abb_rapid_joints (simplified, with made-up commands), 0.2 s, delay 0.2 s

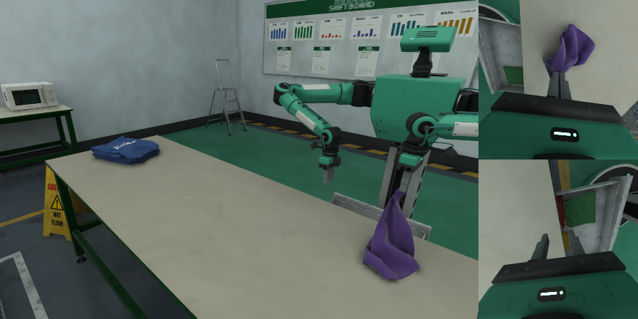R joints 92 46 -113 120 81 -67 -14, 471 -181 911, -1 7 -100, -100 1 1, 40. L joints 93 34 -93 97 89 -87 -27, 615 138 1042, 6 -1 -100, 100 -1 6, 2. Torso joints 687. Base. Camera 1565 293 1459, -68 -64 -37, -69 73 0
T_ROB_R: MoveAbsJ [91.6,46.3,-113.1,120.1,80.7,-67.0,-14.3], v10, fine, tool0;
T_ROB_R: g_MoveTo 40.2;
T_ROB_L: MoveAbsJ [92.5,34.5,-92.5,97.5,88.8,-86.6,-27.5], v10, fine, tool0;
T_ROB_L: g_MoveTo 1.7;
Set_torso [686.6];
Set_base [0.0,0.0,0.0];

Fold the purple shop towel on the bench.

T_ROB_R: MoveAbsJ [90.1,52.2,-111.3,120.9,83.9,-59.9,-21.0], v150, fine, tool0;
T_ROB_L: MoveAbsJ [96.0,33.7,-90.8,96.7,93.6,-90.9,-27.5], v150, fine, tool0;
T_ROB_L: g_MoveTo 0.0;
Set_torso [688.8];
Set_base [0.1,-0.1,0.0];
